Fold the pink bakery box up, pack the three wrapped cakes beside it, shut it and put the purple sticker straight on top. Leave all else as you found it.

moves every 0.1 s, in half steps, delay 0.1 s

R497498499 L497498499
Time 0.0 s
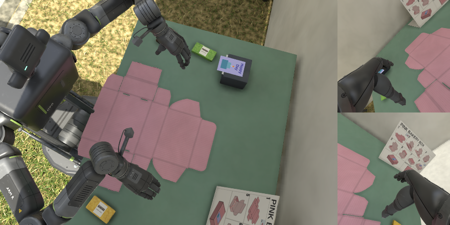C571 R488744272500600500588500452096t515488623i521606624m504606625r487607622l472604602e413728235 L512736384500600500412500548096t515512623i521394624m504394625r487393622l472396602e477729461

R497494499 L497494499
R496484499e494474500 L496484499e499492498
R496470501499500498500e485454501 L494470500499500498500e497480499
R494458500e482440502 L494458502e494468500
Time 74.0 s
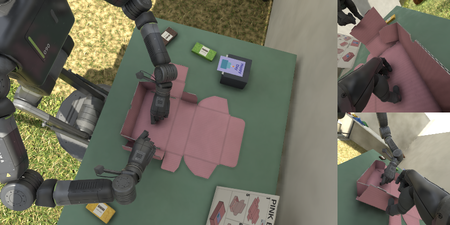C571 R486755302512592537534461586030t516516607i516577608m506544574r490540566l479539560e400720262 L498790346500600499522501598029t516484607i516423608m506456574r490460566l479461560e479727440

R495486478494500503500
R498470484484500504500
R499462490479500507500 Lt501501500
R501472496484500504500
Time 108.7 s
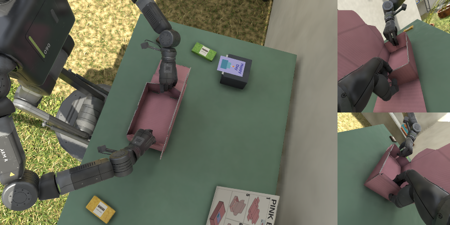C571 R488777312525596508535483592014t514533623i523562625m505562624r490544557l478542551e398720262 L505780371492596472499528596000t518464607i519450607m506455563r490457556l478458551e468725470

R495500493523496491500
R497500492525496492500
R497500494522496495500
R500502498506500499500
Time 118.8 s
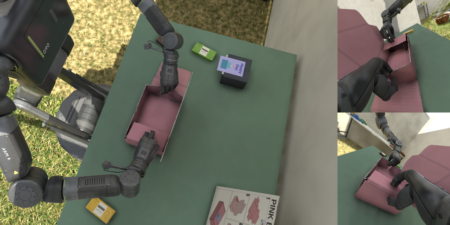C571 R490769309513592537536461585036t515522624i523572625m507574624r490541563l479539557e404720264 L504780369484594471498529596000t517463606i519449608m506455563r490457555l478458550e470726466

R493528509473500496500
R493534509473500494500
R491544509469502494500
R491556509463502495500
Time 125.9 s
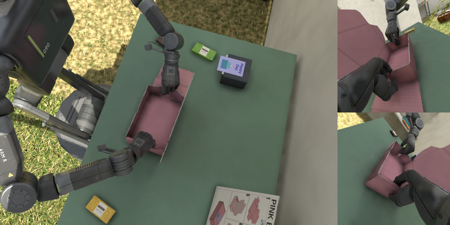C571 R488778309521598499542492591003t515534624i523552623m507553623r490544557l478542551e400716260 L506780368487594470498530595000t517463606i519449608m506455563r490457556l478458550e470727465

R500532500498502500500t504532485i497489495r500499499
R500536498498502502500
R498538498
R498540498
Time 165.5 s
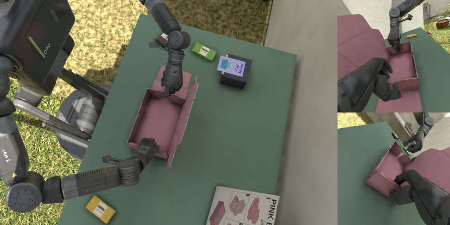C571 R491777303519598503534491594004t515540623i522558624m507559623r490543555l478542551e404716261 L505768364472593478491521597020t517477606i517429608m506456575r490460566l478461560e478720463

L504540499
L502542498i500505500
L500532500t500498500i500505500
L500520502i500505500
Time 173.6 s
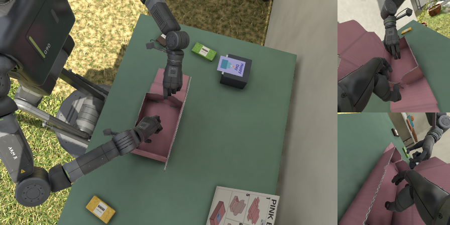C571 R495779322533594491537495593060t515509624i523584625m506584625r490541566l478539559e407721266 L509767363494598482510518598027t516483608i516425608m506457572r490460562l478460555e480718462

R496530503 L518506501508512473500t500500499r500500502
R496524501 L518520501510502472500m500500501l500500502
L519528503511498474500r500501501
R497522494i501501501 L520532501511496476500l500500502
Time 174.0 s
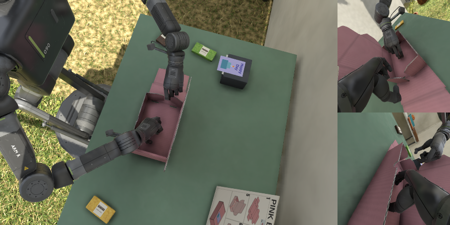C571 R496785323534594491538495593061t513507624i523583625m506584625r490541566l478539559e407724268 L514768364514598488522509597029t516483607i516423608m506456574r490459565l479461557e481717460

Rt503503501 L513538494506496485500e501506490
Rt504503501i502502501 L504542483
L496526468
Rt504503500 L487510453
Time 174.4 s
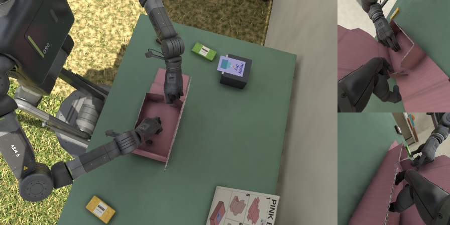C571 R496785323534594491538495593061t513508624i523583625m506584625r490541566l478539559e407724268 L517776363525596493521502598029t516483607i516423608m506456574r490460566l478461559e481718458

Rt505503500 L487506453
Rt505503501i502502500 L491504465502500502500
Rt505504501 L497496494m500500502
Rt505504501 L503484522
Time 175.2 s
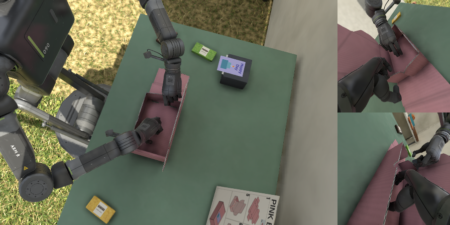C571 R496785323534594491538496592061t514509624i524584625m506584625r490541566l478539559e407724268 L514770361518598492522504598028t516483607i516423608m506457575r490460566l478461559e483717458

L517490603491502521500
L518494600491500519500
Rt502503500i500499500m500499500 L517508593494500517500
Rt501507500i500497500m500496500r500500498l501500499 L517528578496502515500
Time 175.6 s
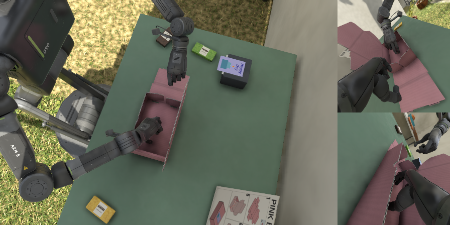C571 R496785323534594491538495593060t514509625i524584626m506584625r490541566l478539559e407724268 L517766382504599486521513597028t516483607i516423608m506457574r490460566l478461559e478713472

Rt501512499i499494499m500494499r500500497l501500497 L517556562
Rt502513499 L514574544499500504500
Rt502511500i500496500m500499500r500500497l501500497 L509554523
Rt503507500i501497501m500502501r499500497
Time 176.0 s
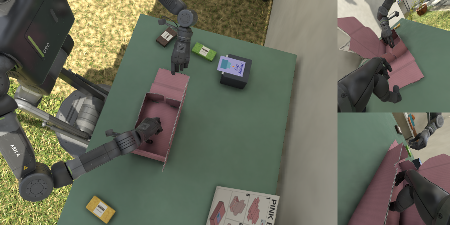C571 R496785323534594491538495593055t512511624i523583625m506579624r491540563l479539557e407724268 L519777396497598483521517596028t516483607i516423608m506457574r490460566l478461559e474715475

Rt504504500i501498500l500500498
Rt504501500i501499500m500503500r500501498l500501498
Rt503499500i501500500l500501499
Rt503498500m500502500r500501500l500501501
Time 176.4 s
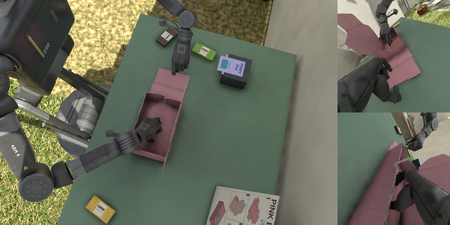C571 R496785323534594492537494593053t512514624i523583625m506581625r490540560l479540554e407724268 L520779397497598483521517596028t516483607i516423608m506457574r490460566l478461559e473716475

Rr500500502l500500502 L504500497
Rt503497501i501501501r500500503 L503500495
R495522495m500501500l500499502
Rr500500502 L502500498
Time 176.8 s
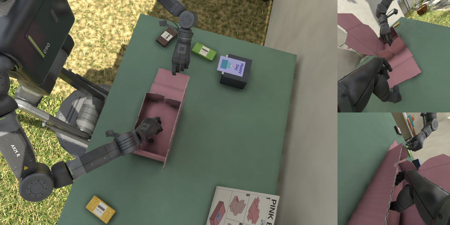C571 R496785324534594492537494593054t512513624i523582625m506583625r490541562l479540556e407724268 L520779397497598483521517596028t516483607i516423608m506457574r490460566l478461559e473716474

Ri501502500l500499502
Rr500499501
Rr500499501 L488502475505500495500e504494501
L463504437512498486500
L440504407517496479500
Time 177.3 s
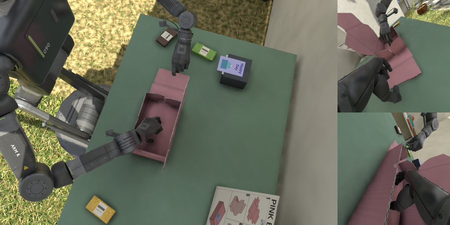C571 R496785324534594492537494593054t511513624i523582625m507583625r490540564l478539558e407724268 L519780395498599484521516597028t516483607i516423608m506457574r490460566l478461559e474716474

Rt504497500 L433504398517496477500
Rr500500501 L447502409512498482500
L471500435505498491500
Rl501500501 L488500457
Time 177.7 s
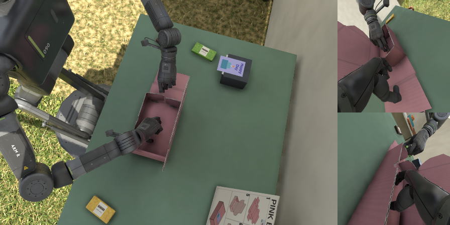C571 R496785324534594492537494593054t512514624i523582625m507583625r490540564l478539558e407724268 L507780376513599496520502598028t516483607i516423608m506457574r490460566l478461559e476717469

L494502469
L498500488
L506500517
L523502549497500506500
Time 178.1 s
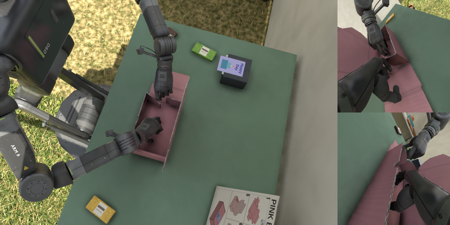C571 R496785324534594492537494593055t512513623i523582625m507583625r491540565l479539559e407724268 L505780369514599496519501598028t516483607i516423608m506457574r490460566l478461559e477720465

L543506575490502516500
L557508591485502520500
L560508595483502523500
L547506572486500518500
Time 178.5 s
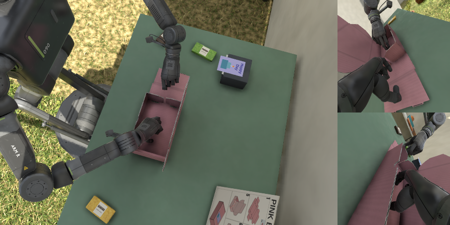C571 R496785324535594492537494593055t512513623i523582625m507583625r491540565l479539559e407724268 L512781384505599490520509598028t516483607i516423608m506457574r490460566l478461559e475717472

L523502533491500509500
hold
hold
hold
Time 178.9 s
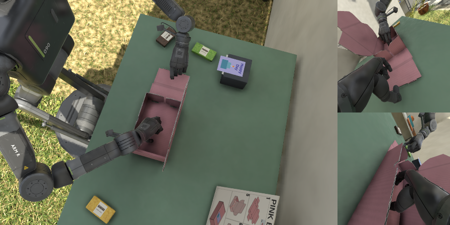C571 R496785324534594492537494593055t512513623i523582625m507583625r491540565l479539559e407724268 L518782393496598483519518597028t516483607i516423608m506457574r490460566l478461559e473717474

hold
L501512496502500500500
L501526496
L501534496
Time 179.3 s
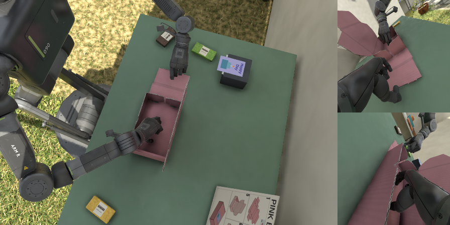C571 R496785324535594492537494593055t512513623i523582625m507583625r491540565l479539559e407724268 L518783393497599483519517597028t516483607i516423608m506457574r490460566l478461559e474717473

L502534498
L499524494
L499510492
L498504486
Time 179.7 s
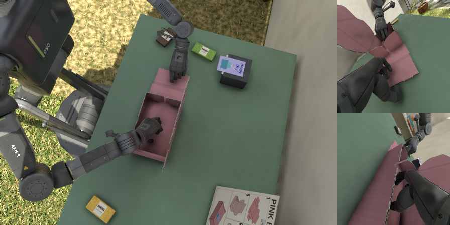C571 R496785324534594492537494593055t512513623i523582625m507583625r491540565l479539559e407724268 L518789392497599483519517597028t516483607i516423608m506457574r490460566l478461559e473720470

L496504482
L496502482
L496502484498502500500
L497494490486502504500
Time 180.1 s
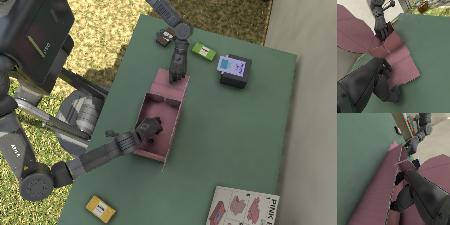C571 R496785324535593492537494593055t512513623i523582625m507583625r491540565l479539559e407724268 L517789391497599484519516597030t516485607i516423608m506457574r490460566l478461559e473720469

L497484494475500508500e488508504
L497474494479500507500
L496468488488500504500t500497499
L493462479
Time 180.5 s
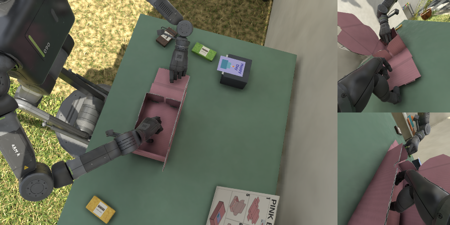C571 R496785324534594492537494593055t512512623i523581625m507583625r491540565l479539559e407724268 L517786390494596473519528594031t516486608i516423608m506457574r490460566l478461559e472721470

L492456471t500496499
L489458463502502500500t501496498
L488462457506502499500
L485468450510500499500t501496498
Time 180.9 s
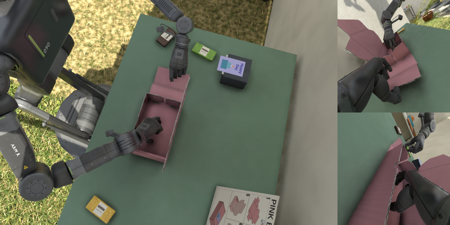C571 R496785324535593492537494593056t511511623i523580625m507583625r491540565l479539559e407724268 L516778387494596472518528594030t516485607i516423608m506457574r490460566l478461559e473719472

L483476448510500499500t500496499
L483486452506502499500
L489496467502502502500
L500506498t500501500
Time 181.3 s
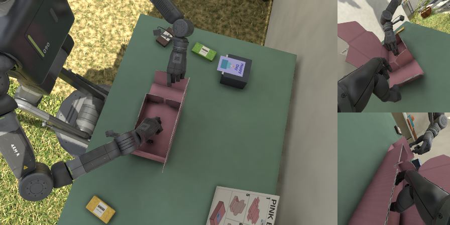C571 R496785323535593492537494593056t511511623i522580625m507583625r491540565l479539559e407724268 L514771379496598478519522596026t516481606i516423608m506457574r490460566l478461559e476716470

L510512529499500504500e496494515
L518522554489500506500
L521532562479500507500t500502501
L518554556477500507500
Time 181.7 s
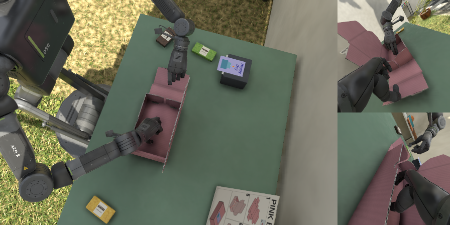C571 R496785323535594492537494593056t511511623i523580625m507583625r491540565l479539559e407724268 L515773383494597476519525595027t516482606i516423608m506457574r490460566l478461559e475716472

L511570537480500505500
L500554500488500504500t500501500
L491522467
L490490459
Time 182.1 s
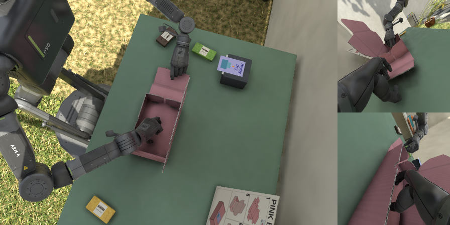C571 R496785323535594492537494593056t511511623i523580625m507583625r491540565l479539559e407724268 L517785391490592462517539590028t516483607i516423608m506457574r490460566l478461559e471723469

L491466467
L493440467506500497500
L489422453510500497500e524464515
L485416435512500496500e535460503
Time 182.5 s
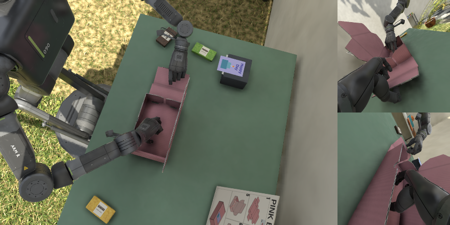C571 R496785323535594492537494593056t511511623i523580625m507583625r491540565l479539559e407724268 L515779383490593464518537591029t516484607i516423608m506457574r490460566l478461559e472722469

L479424424516500496500
L476438417518500496500
L475452411518500496500
L474470405516500496500
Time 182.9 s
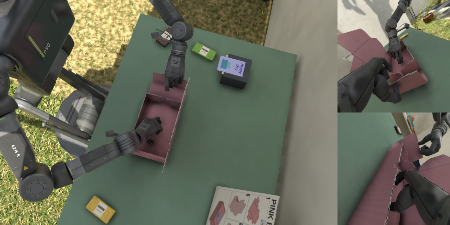C571 R496785323535594492537494593056t511511623i523580625m507583625r491540565l479539559e407724268 L511763368494596474519526595029t516484607i516423608m506457574r490460566l478461559e480714467

L475484407514500498500t500499500
L478496416
L482504430498498500500
L484512442488498502500
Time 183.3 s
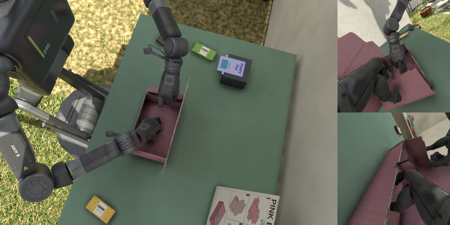C571 R496785323535594492537494593056t511511623i523580625m507583625r491540565l479539559e407724268 L505759349496599484520517597029t516483607i516423608m506457574r490460566l478461559e487713452

L487520453482500504500
L491526467477500507500
L495524478473500508500e473536498
L503494504479500507500e484514516
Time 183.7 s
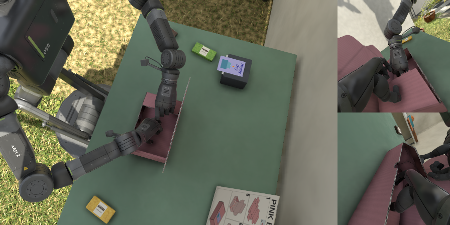C571 R496785323535594492537494593056t511511623i523580625m507583625r491540565l479539559e407724268 L502762338493596473519528594028t516483607i516423608m506457574r490460566l478461559e484719445

L510462529488500504500
L518452556t500501500
L522462570
L525476577
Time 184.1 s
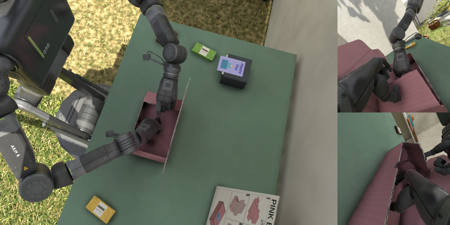C571 R496785323535594492537494593056t511511623i523580625m507583625r491540565l479539559e407724268 L503757343490592463518538591028t516483607i516423608m506457574r490460566l478461559e482719452

L522492574
L522502568
L520506558t501501500
L517510548t501500500
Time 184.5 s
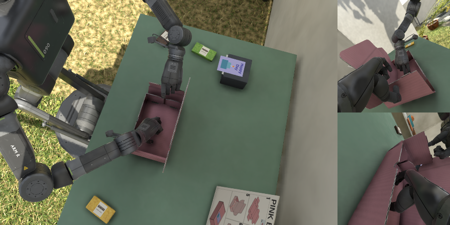C571 R496785323535594492537494593056t511511623i523580625m507583625r491540565l479539559e407724268 L508754359490592463518538591029t516484607i516423608m506457574r490460566l478461559e480717463

L514508538t500499500
L510500529502500500500t499500500
L509488523506500499500e505480520
L506472515514500496500
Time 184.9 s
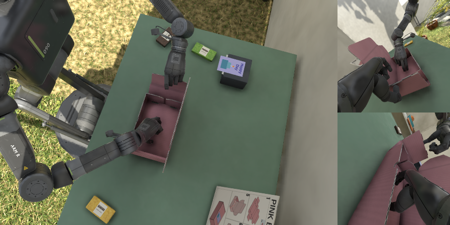C571 R496785323535594492537494593056t511511623i523580625m507583625r491540565l479539559e407724268 L510755368490592463517538591028t516483607i516423608m506457574r490460566l478461559e477716468

L506464511522500495500
L503472504516500496500
hold
L502500500
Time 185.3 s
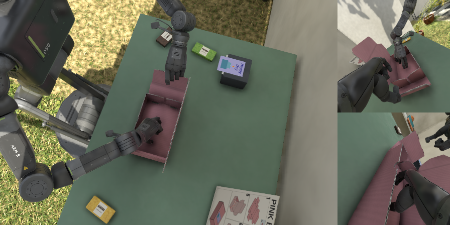C571 R496785323535594492537494593056t511511623i523580625m507583625r491540565l479539559e407724268 L511749371493596473519527594029t515484607i516423608m506457574r490460566l478461559e481709471

hold
hold
Lt501501503i500496505m500500504
Lt504508512i501488514m499498521
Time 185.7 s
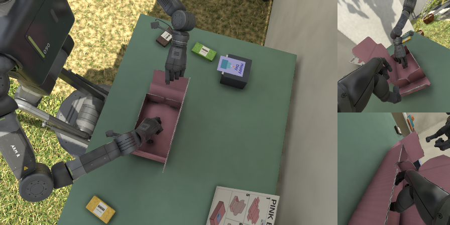C571 R496785323535594492537494593056t511511623i523580625m507583625r491540565l479539559e407724268 L511749371493596474519527594029t515484607i516423608m506457574r490460566l478461559e481709471

Lt499518516i503478516m498477542
Lt497524512i505478510m500445544
Lt499518505i505489503m501447528
Lt500510500i505496500m502463509
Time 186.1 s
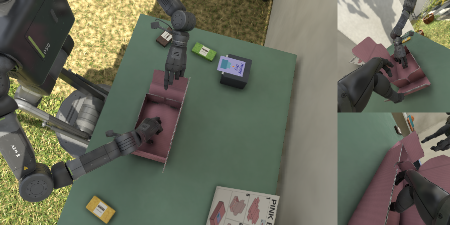C571 R496785323535594492537494593056t511511623i523580625m507583625r491540565l479539559e407724268 L511749371493596474519527594082t515506624i520397625m505421623r490460566l478461559e481709470

Lt500504499i503498500m501483500
hold
R495520497 L502500502t499497501i501504501m500501499
R497508494498498502500 L504502518502498500500t500490501i500509500m500510499
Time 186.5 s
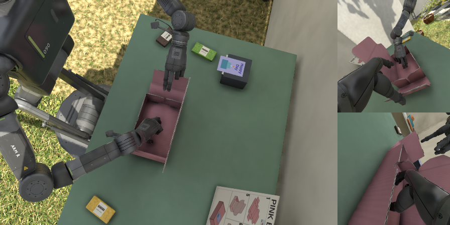C571 R496785323535594492537494593056t511511623i523580625m507583625r491540565l479539559e407724268 L511749371493596474519527594096t515512623i523396625m506395626r490460566l478461559e481709470

R498496488498496502500 L509506535500496502500t500489501i500510500m500512500
R494494475498496502500t503498501 L508506543500496502500t500488500i500507499m500512500
R489498465 L506506546500496502500t500489499i501508499m500512500
R490510473t500498500m500501500r500500501l500500501 L506504542500496502500t500488500i500511500m500512500
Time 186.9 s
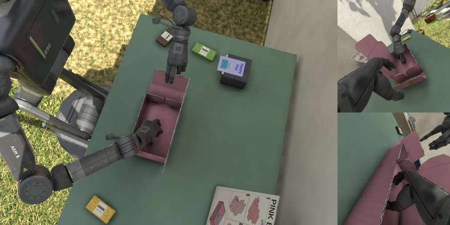C571 R495785320533594492535495594058t515510624i524584625m507583625r491540565l479539559e406722266 L513751378493596474516527595074t515498624i523408625m506409625r490460566l478461559e479709475

R494520487 L504506544500496502500t500487500i500512500m500512500
R495522493t501497500 L506506544500494502500t500487500i500512500m500512500
L510506543t500490500i500512500m500512500
R497522494t503495501 L512508541500496502500t500491500i500511500m500505500
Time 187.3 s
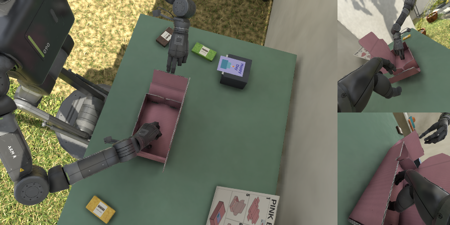C571 R495785318535594492535495593057t513512624i523584625m507584625r491540566l479539560e405722265 L514752388493596473512527595044t515483624i524423625m506425625r490460566l478461559e475707481

L509512537500496502500t500498500i500505500m500505500
Rt503494501 L507532521496496503500t500498500i500503500e487504510
Rt504494501 L505554503491498505500t500501500m500501500e491522493
Rt504493501i501500501 L500562484487500506500t500494499i500504499m500502499r500500499
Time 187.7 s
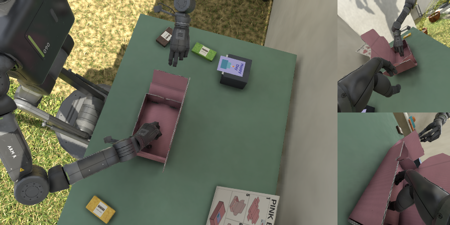C571 R495785318534594492535495593057t513512624i523584625m507584625r491540566l479539560e405722265 L516757395492595471509530595032t515478624i524431625m506431625r490460566l478461559e472707485

Rt505493501 L495556464486502504500t500498500i500501500m500501500r500500501
Rt505492500 L489536435486510500500t500497500i500502500m500502500r500499500
Rt505492500 L483516409483516496500t500492498i499503499m500505499r500500498l500500498
Ri501502500 L484502413484512498500t500499500i500499500m500499500r500501500l500500501
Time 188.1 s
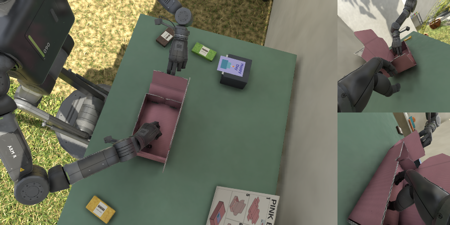C571 R495785318535593492535495594057t514511624i523583626m507584625r491540566l479539560e405722265 L514767385488591461513540591026t515475624i524434625m506433625r490459566l478461559e471716478

Rt506491500 L484496432488504502500t500502501r500500501
Ri501502500 L486492443m500496501e509506477
Rt506490500 L486490441m500497501
Ri501502500 L488494441
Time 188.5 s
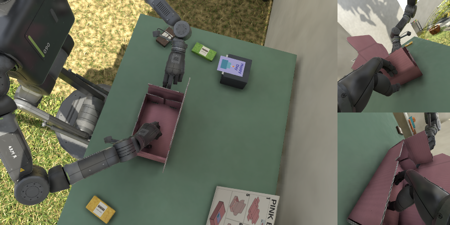C571 R495785318535593492535495594058t514511624i524583625m507584625r491540566l479539560e405721265 L510766370487588455516547587028t515475625i524432625m506432625r490460566l478461560e473721469

Rt506490500i501503500 L486500441
Rt506489500 L489504453
L493510465m500501500
Rt507489500 L495518466502500500500i501496501m500499501
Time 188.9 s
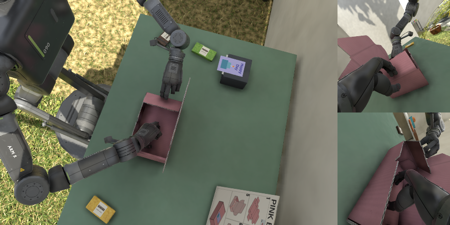C571 R495785318535593492535495594058t514511624i524583625m507584625r491540566l479539560e405721265 L507766360487588455516547587026t515475625i523436624m506433625r490460566l478461560e475723463

Rt507488500i501504500 L497524464506500497500i501495501
L498526472517500490500m501494503
L498526486526500482500i499500500
Ri501504500 L497524494527498476500i500501500m500497501e527470502
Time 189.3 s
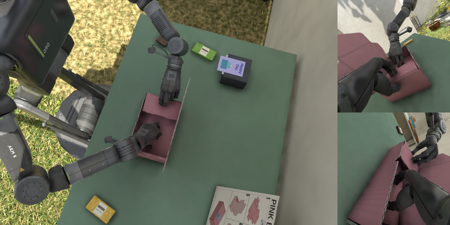C571 R495785318535593492535495594058t514511624i524584625m507584625r491540566l479539560e405721265 L507769355492592461518540590030t515476625i524431625m507431625r490460566l478461560e477723458

Rt507487500 L495526495529496474500t500498499i500501500e524472501
L495528495527496474500e520480495
Rt507486499 L497528494523496475500t500498499m500501500
L499526496517496479500m500502500
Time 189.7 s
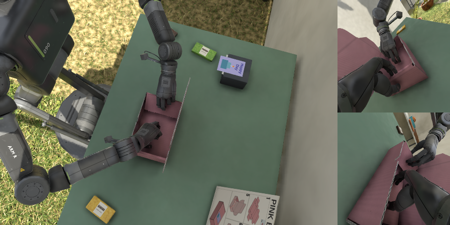C571 R495785318535593491535496594059t515511624i524584625m507584625r491540566l479539560e405722265 L506774354510597479521518596031t515476624i524431625m506429626r490460566l478461560e482718457

Rt508486499 L500520498510498482500t500497500i499502500m500503499r500500499l501500499
L500512498t501493499i499504499m500504498r500500497l501500498
Lt501489498i499506499m500504498r500500497l501500497
Lt501491498i500504499r500500497
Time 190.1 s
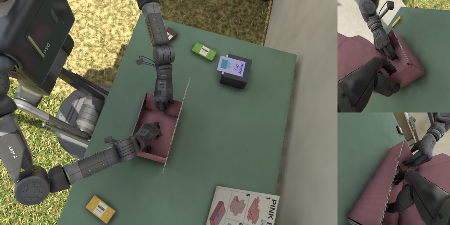C571 R495785318535593491535496594065t515505624i524585625m507584625r491540566l479539560e405722265 L506777354521597485522510597028t515475624i523432625m506432625r490459564l479461559e482718456

Rt507494500 Lm500501500r500500497l501500497
Rt506497501i500502501 Lt501494499i500501500m500500501r500500497
Rt506501501 L502504500501500504500t502487497i499505499m500503500r500500497l500500498
Rt505504501i500501501 L502504500505498509500t503476493i499511497m499509497r500499498l500500498
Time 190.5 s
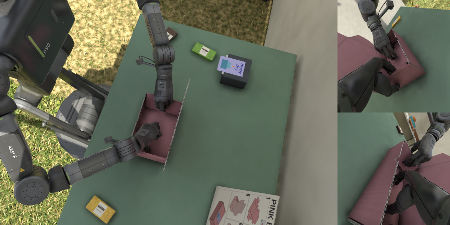C571 R495785317534594491535496594071t516499624i524586625m507584625r491540566l479539560e405721265 L506777354521597485522510597025t514473624i523433625m506433625r490460561l479461555e482718456

Rt505507500 L502504502506498513500t505468487i498516494m499513494r500499498
Rt505508501i501500500 L500502502i499512496r500499498l500499498
Rt505510501i501499500 L500502502t505469487i499510497m500509497r500499498
Rt505511501 L500502502500500502500l500499498
